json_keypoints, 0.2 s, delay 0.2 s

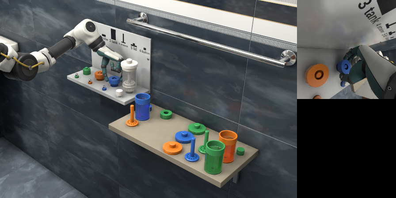R 560 -425 91, -22 -14 -97, 56 -83 0, 43, tips 14 18 124, 24 75 125, 7 76 125, -10 40 61, -21 40 55. Base. Camera -695 -1192 760, 80 39 -46, 44 -90 2
{"arm": {"points": [586.2, -408.4, 207.4, 542.6, -398.9, 91.6, 577.6, -451.4, 91.3], "thumb": [14.1, 17.6, 124.4], "index": [23.9, 75.3, 125.5], "middle": [6.7, 76.1, 125.2], "ring": [-9.6, 39.9, 60.6], "little": [-21.2, 39.8, 54.8]}, "base": [0.0, 0.0, 0.000]}

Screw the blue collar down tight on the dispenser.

{"arm": {"points": [569.4, -397.0, 207.6, 524.2, -412.4, 91.9, 590.9, -438.4, 91.4], "thumb": [15.0, 13.6, 124.4], "index": [23.9, 80.0, 125.5], "middle": [6.7, 79.6, 125.1], "ring": [-9.7, 39.9, 62.7], "little": [-21.2, 39.8, 56.8]}, "base": [0.1, 0.1, 0.000]}
